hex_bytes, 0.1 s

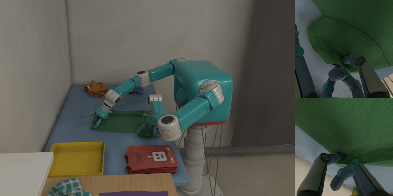R -284 772 1395, -50 86 -9, 13 -2 -99, 18, tips 0 -12 124, -17 0 79, 0 19 124, -98 0 106. L 66 774 1316, 0 100 0, -11 0 99, 1, tips 0 6 122, 99 0 106, 0 -9 122, 17 0 79. Base. Camera 786, 2 38 92, 100 -4 0

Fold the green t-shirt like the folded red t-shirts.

800800800800800800FFF8008008008008008008007DA7F2800800800800800800800800800FFF800800800800800800800800800800800800800800800
